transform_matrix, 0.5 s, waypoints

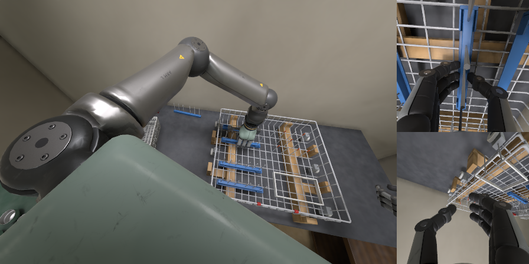R 494 -451 266, 46 45 -77, -81 57 -16, 25, tips 0 -22 145, 23 20 147, 0 21 146, -23 20 147. L 522 17 88, -4 -2 -100, 93 36 -4, 12, tips 0 16 144, 23 -13 146, 0 -13 146, -23 -13 146. Base. Camera 113 34 731, 45 29 -85, 54 -84 0
right matrix: -0.362 -0.810 0.462 0.494 -0.693 0.565 0.448 -0.451 -0.624 -0.158 -0.765 0.266; gripper: 0.025; thumb: 0.000 -0.022 0.145; index: 0.023 0.020 0.147; middle: 0.000 0.021 0.146; ring: -0.023 0.020 0.147
left matrix: -0.359 0.933 -0.036 0.522 0.933 0.359 -0.018 0.017 -0.004 -0.040 -0.999 0.088; gripper: 0.012; thumb: 0.000 0.016 0.144; index: 0.023 -0.013 0.146; middle: 0.000 -0.013 0.146; ring: -0.023 -0.013 0.146
base: 0.000 0.000 0.000

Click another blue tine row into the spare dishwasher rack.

right matrix: -0.359 -0.810 0.463 0.494 -0.695 0.564 0.447 -0.452 -0.623 -0.161 -0.765 0.266; index: 0.023 0.021 0.146; middle: 0.000 0.020 0.146; ring: -0.023 0.021 0.147
left matrix: -0.359 0.933 -0.036 0.522 0.933 0.358 -0.016 0.018 -0.002 -0.040 -0.999 0.087; gripper: 0.026; thumb: 0.000 0.023 0.145; index: 0.023 -0.020 0.146; middle: 0.000 -0.021 0.146; ring: -0.023 -0.021 0.146
